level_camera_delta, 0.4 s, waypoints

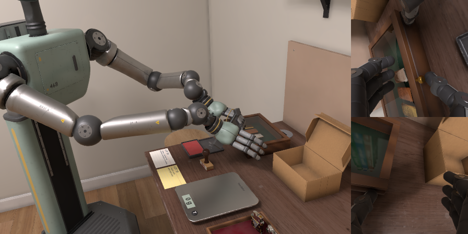R 213 579 915, 76 65 -3, 32 -41 -85, 105, tips 0 -62 145, 23 60 147, 0 60 147, -23 60 147. L 188 583 1066, 66 68 -32, -65 73 20, 47, tips 0 33 145, 23 -31 146, 0 -31 146, -23 -31 146. Camera 640, -4 42 90, 100 9 0

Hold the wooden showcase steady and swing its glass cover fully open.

R501491500500500500499t500500500i500501500m500501500r500501500 L504475501500500500501t500500500i500500500m500500500r500500500
